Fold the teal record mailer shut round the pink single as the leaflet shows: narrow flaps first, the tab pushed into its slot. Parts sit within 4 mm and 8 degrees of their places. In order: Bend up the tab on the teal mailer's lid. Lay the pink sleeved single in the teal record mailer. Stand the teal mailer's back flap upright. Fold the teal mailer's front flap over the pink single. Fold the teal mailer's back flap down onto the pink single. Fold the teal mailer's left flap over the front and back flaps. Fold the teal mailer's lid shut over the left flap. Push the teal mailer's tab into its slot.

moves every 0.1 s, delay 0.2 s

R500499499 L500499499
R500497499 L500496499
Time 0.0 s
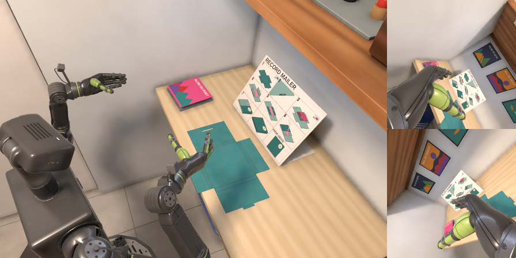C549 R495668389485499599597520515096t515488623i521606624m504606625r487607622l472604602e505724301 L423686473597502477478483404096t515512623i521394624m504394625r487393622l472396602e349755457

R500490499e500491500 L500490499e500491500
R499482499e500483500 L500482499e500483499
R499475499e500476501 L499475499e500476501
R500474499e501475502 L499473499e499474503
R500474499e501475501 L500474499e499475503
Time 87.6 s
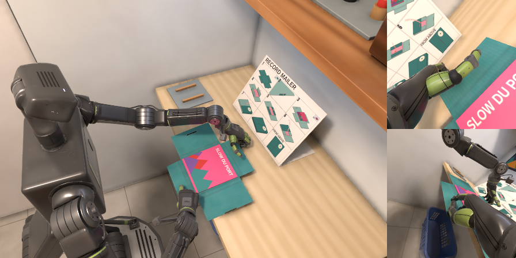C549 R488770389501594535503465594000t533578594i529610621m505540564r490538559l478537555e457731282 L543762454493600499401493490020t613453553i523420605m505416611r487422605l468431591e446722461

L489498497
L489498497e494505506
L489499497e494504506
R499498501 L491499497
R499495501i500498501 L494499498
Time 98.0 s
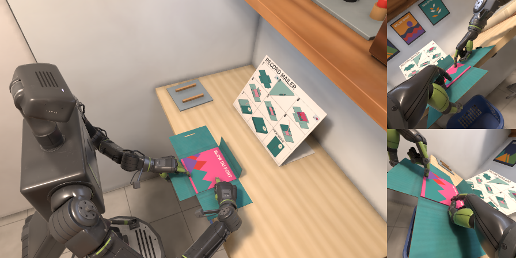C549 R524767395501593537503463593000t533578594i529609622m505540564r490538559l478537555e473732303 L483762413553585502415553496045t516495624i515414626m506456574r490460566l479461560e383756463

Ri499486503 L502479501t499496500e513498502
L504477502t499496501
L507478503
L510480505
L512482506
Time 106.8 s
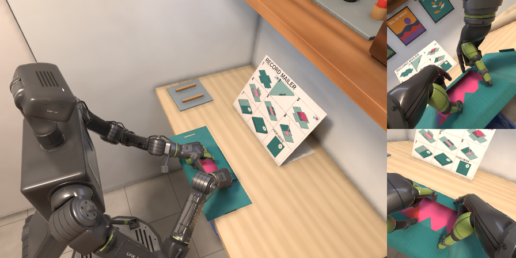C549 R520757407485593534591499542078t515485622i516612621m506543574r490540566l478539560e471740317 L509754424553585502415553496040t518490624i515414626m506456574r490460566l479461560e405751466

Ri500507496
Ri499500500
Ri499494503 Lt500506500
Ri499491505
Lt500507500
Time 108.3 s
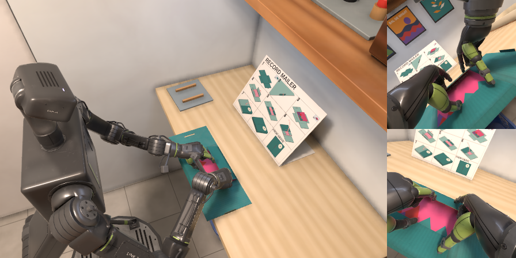C549 R520757407485593534591499542081t514481620i516611621m506543574r490540566l478539560e471740317 L509753424552585502415552496033t516486624i515420626m506456574r490460566l479461560e405751466

R498502500t500501500 L490484531493501516500t500492500i500512500
Rt500502501 L491489528493499517500t500491500i500507500
Rt500503501 L497496519493498518500t500499500i500505499
Rt500503501 L502503512494496518500t501491498i502512497m500500498r500500498l500499498
Rt500503501 L506509506494494517500t500499500i500502500m500500501r500499500l500499500e524490498
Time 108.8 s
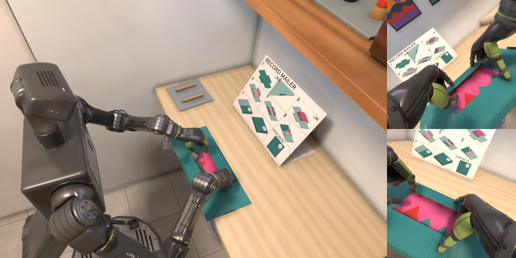C549 R521758407485593534591499542081t515481620i516610622m506543574r490540566l478539560e471740317 L505747437530595494405530492012t515473624i515435626m506456574r490460566l479461560e409744476

L508512504495493516500t501492498i501507498m500500499r500500499l500500499e523492494
L506514502496495513500t500501501i499494501m500500501r500500501l501500501
L503514501498497507500
L500513501t499503501
L499511500500500501500
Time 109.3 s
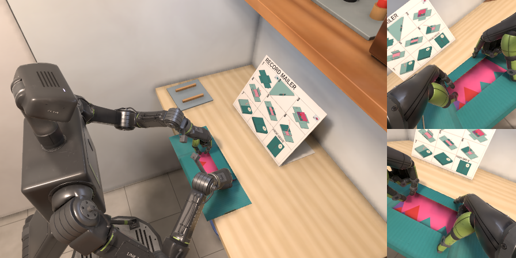C549 R521758407485593534591499542080t515482621i516610622m506543574r490540566l478539560e471740317 L507753440504599486402501481004t516468624i516441624m506456574r490460565l479461559e420739475

L499509500
L500506500
L499503500
Li499498501
Li499497501
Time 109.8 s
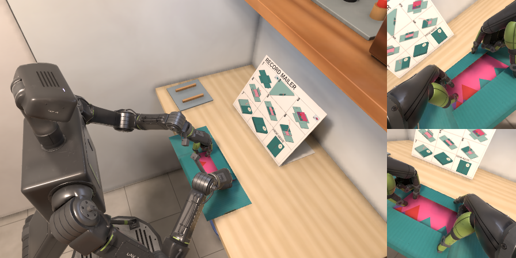C549 R520758407485593534591500542079t515482621i516610622m506543574r490540566l478539560e471740317 L507758440502599486402500481007t515470624i516439625m506456574r490460566l479461560e419741474

Ri500498501 Li499497501
Lt500503500i499494500
Lt500515500i499480500
Lt500520500i499470499
L500500500i500470498
L500500500t500515500i500473497
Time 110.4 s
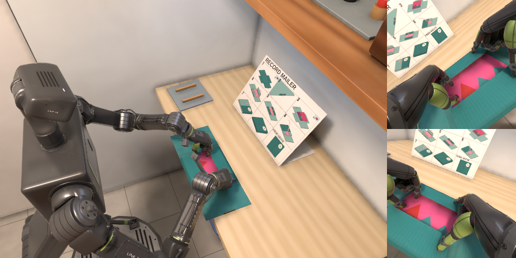C549 R520758407485593534591500542078t516483621i516610622m506543574r490540566l478539560e471740317 L507758440502599486402500481019t515477624i515429625m506456574r490460566l479461560e419741474

Lt500518501i499475497
Lt500520500i499477497
Ri500495502 Lt501522500i499478497
Lt501521499
Lt501522499
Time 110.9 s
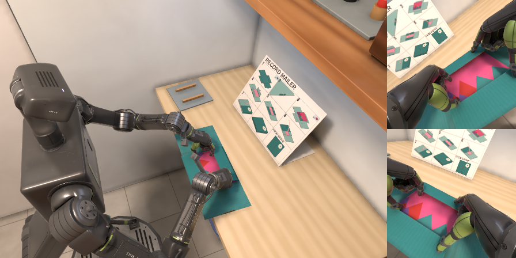C549 R520758407485593534591499541081t516482621i516612621m506543574r490540566l478539560e471740317 L507758440503599487402500481030t514482624i515417625m506456574r490460566l479461560e419741474

Rt499501501i500493503 Lt501522499i499479497
Lt501522498
Lt501521498
Li499485498
Lt500503500i500503500m500500499r500500499l500500499
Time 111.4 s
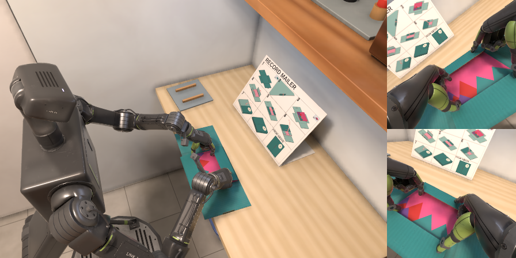C549 R521757407486593535591499541082t516481621i516613621m506543574r490540566l478539560e471740317 L507758440503599487402501481037t515488624i515415625m506456574r490460566l479461560e419741474

Lt501491500i501515499m500500497r500500497l500500497
Lt501481498i502524497
Li501515498m500500497r500500497
Ri500498501 Lt500510500i499486501m500500503r500500502l500500502
Lr500500502l500500502
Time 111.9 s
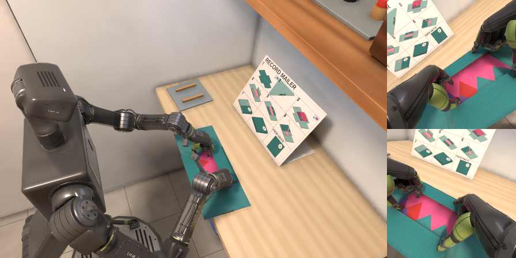C549 R521758407485593534591499542078t516483621i516608623m506543574r490540566l478539560e471740317 L508759440502599486402500481017t516477624i517434623m506456571r490460563l479461557e419741474

Rt500499500 L498498499t499516501
L498498499t499509500m500500501r500500502l500500501
Lt499509500i499492500r500500501
Rt500501500 Lt499511500i499491500
Lt499512500i499490500
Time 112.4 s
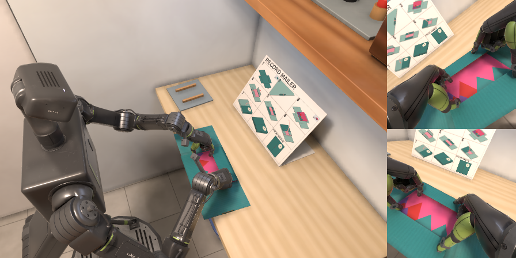C549 R520758407485593534591499542078t516483621i516608623m506543574r490540566l478539560e471740317 L507758440503599486402500481030t515484624i515421625m506456574r490460566l479461559e419741474

Lt499513500i499489500
Rt499500500i500497501 Lt500514500
Lt500515500i500488499
Lt500515500i500488499
Lt500515500i500487499
